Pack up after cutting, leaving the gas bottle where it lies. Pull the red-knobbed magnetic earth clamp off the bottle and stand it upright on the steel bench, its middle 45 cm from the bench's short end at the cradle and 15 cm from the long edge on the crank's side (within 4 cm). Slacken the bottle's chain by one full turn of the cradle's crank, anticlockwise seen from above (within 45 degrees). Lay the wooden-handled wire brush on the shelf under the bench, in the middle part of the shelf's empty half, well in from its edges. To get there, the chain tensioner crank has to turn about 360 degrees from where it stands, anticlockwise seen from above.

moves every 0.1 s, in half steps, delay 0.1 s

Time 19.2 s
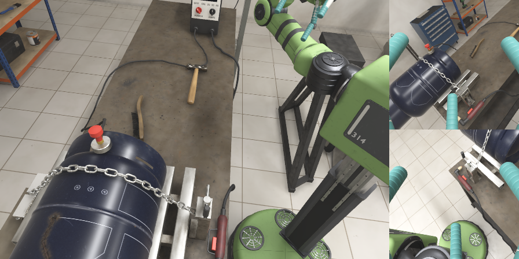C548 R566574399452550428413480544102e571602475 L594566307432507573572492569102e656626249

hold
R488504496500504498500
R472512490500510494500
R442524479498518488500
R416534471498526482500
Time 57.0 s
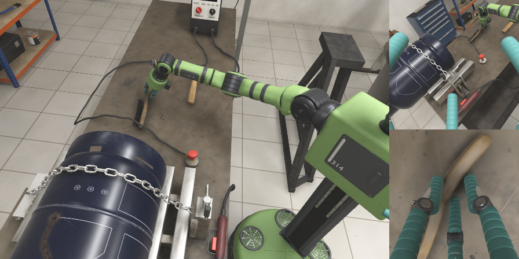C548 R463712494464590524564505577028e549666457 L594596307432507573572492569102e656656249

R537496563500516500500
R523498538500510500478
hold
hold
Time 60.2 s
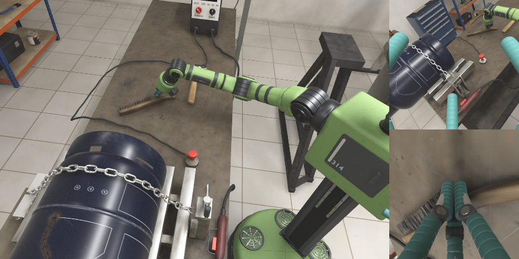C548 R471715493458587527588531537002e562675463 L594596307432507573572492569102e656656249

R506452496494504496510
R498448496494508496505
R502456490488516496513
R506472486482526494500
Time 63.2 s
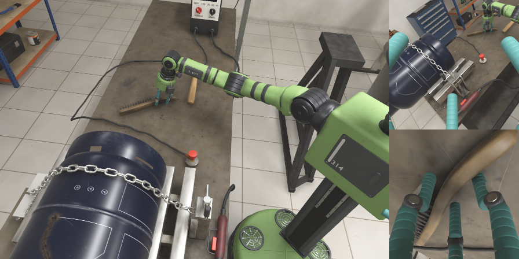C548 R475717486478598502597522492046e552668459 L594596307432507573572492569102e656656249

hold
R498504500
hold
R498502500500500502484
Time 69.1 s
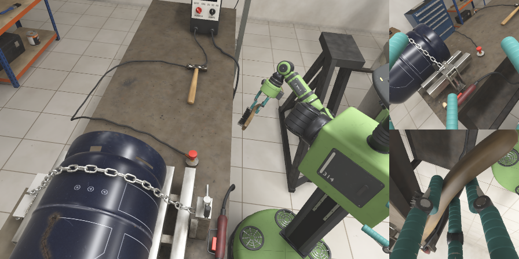C548 R589728489459587474575549545029e648702448 L594614307432507573572492569102e657674249

R500550500e500552500 L500552500e500552500
R500550500e500552500 L500550500e498550500
R500550500e500552500 L500552500e500552500
R500550498e500552500 L500550500e498550500
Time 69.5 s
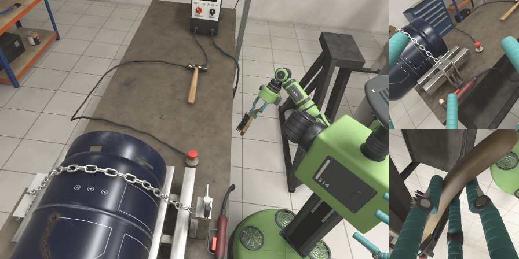C548 R589736489459587474575549545029e648711448 L594623307432507573572492569102e657683249

R500552498e500552500 L500554500e500552500
R500552500e500552500 L500552500e500552500
R500552500e500552500 L500552500e500552500
R500550500e500550500 L500550500e500550500
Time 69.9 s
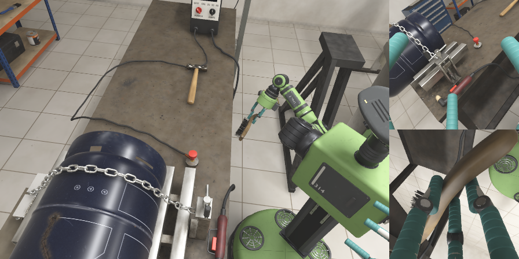C548 R589745489459587474575549545029e648719448 L594632307432507573572492569102e657692249

R500548500e500550500 L500550500e500550500
R500548500e500550500 L500550500e500550500
R500550500e500550500 L502552500e500552500
R500550500e500550500 L502552500e500552500
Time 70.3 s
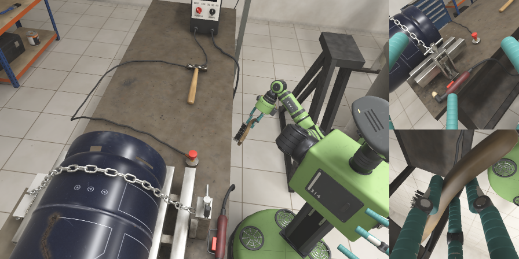C548 R589754489459587474575549545029e648728448 L594640307432507573572492569102e657700249

R500550500e500550500 L500552500e500552500
R500546500e502550500 L500548500e498548500
R500550500e500552500 L500550500e500550500
R500550500e500552500 L500550500e500550500
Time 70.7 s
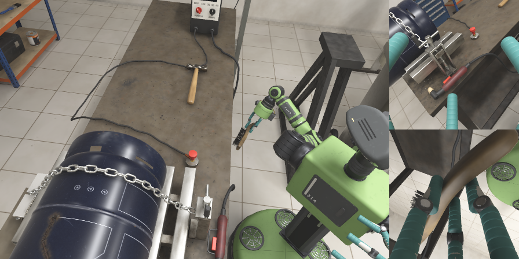C548 R589762489459587474575549545029e648736448 L594649307432507573572492569102e657709249

R500552500e500552500 L500552500e500552500
R500550500e500552500 L500550500e500550500
R500550500e502552500 L500550498e500550500
R500552500e500552500 L500552498e500552500
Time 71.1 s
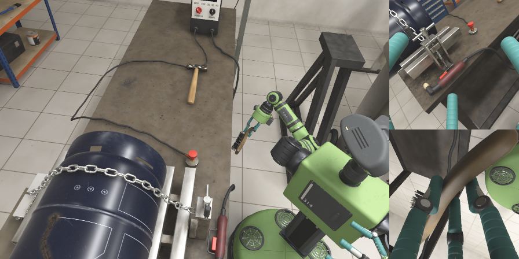C548 R589771489459587474575549545029e648745448 L594658307432507573572492569102e657718249

R500550500e500552500 L500552500e500552500
R500552500e500552500 L500552500e500552500
R500552500e500552500 L500552500e500552500
R500552500e500552500 L500554500e500554500
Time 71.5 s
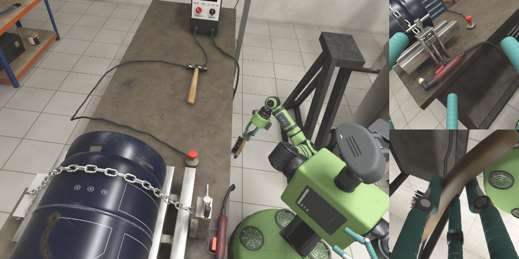C548 R589780489459587474575549545029e648754448 L594666307432507573572492569102e657726249

R502552500e500552500 L500552500e500552500
R502550500e500552500 L500552500e500552500
R500552500e500552500 L500552500e500552500
R500550500e500552500 L500552500e500552500
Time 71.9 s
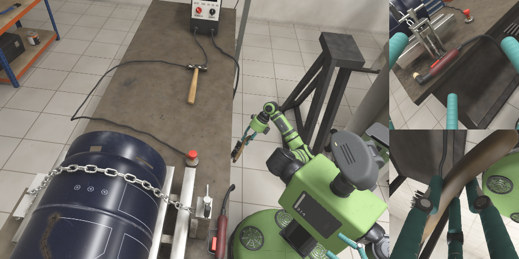C548 R589788489459587474575549545029e648763448 L594675307432507573572492569102e657735249

R500550500e500552500 L500550500e500550500
R500550500e500552500 L500550500e500550500
R500550500e500552500 L500550500e500550500
R500550500e500552500 L500552500e500552500
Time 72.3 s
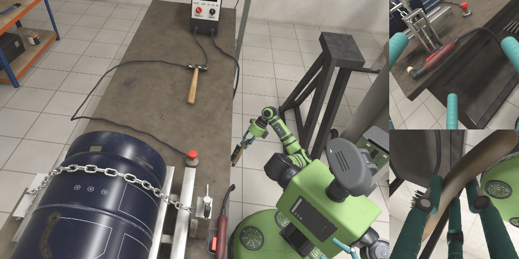C548 R589796489459587474575549545029e648771448 L594683307432507573572492569102e657744249

R500548500e502550500 L500550500e498550500
R500542500e502548502 L500544500e496544500
R500534500e502542504 L500534500e494536498
R500524500e500534502 L500526500e496526498
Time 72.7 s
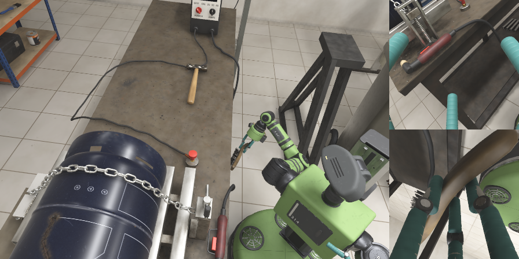C548 R589805489459587474575549545029e648780449 L594692307432507573572492569102e657752249

R500516500e500522500 L500518500e498518500
hold
hold
hold
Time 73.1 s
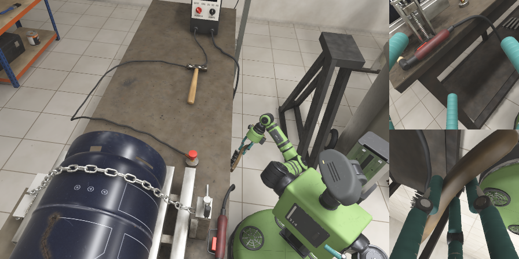C548 R589808489459587474575549545029e648784449 L594695307432507573572492569102e656755249

hold
R484492480494498504500
R465480459488498508500
R439466433482496512500e500498504
R419458417478498514500e496500506
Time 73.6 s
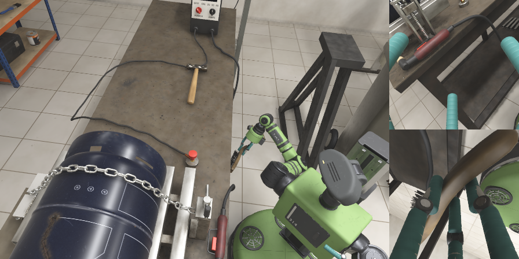C548 R587808487458586472574551544029e647785449 L594696307432507573572492569102e656756249

R405456409474500514500e484508510
R395458408472504516500
R387462418472510516500
R379468428474516516500
